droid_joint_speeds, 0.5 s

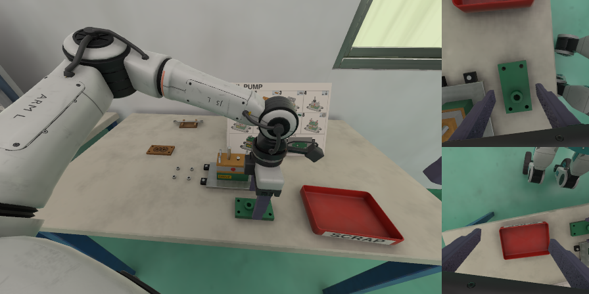R joints 145 47 -116 96 -52 103 -135, 400 -259 273, 0 1 -100, 0 100 1, 128. L joints 113 18 -109 104 -71 74 8, 403 38 52, 0 0 -100, -94 -33 0, 77. Torso joints 299. Base. Head 24 38. Camera 149 35 430, 72 32 -62, 40 -92 0

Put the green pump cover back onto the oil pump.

[0.00, 0.00, 0.00, 0.00, 0.00, 0.00, 0.00, 0.00, -0.08, -0.02, -0.06, 0.01, -0.10, -0.08, 0.04, 0.40, 0.000, 0.000, 0.000, 0.000, 0.00, 0.00]
